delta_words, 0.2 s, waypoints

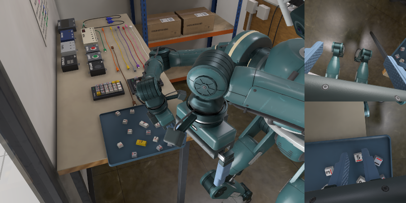R 40 624 600, 31 94 14, 41 0 -91, 24. L 82 418 313, 0 100 0, -53 0 85, 110. Base. Camera 1465, -2 64 77, 100 4 0

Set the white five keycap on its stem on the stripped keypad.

R right 1 down 16 near 2 tipaway 0 L right 0 B500500500
